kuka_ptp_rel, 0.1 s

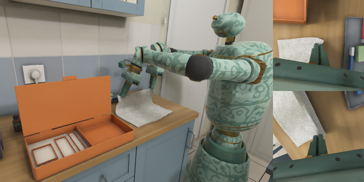R joints 103 -3 -80 75 121 -112 -100, 515 104 108, 8 12 -99, 56 -82 -6, 3. L joints 109 39 -92 87 103 -103 117, 650 260 104, 36 18 -92, 57 -82 6, 3. Torso joints 225. Base. Camera 510 1005 378, 9 -94 -32, -99 -12 6

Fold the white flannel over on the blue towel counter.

R: PTP_REL {A1 -0.53, A2 -1.41, A3 -0.04, A4 0.79, A5 -0.36, A6 1.17, A7 1.58}
R: GRIP(0.0)
L: PTP_REL {A1 -0.67, A2 4.87, A3 0.57, A4 5.22, A5 -1.28, A6 1.69, A7 0.06}
L: GRIP(0.2)
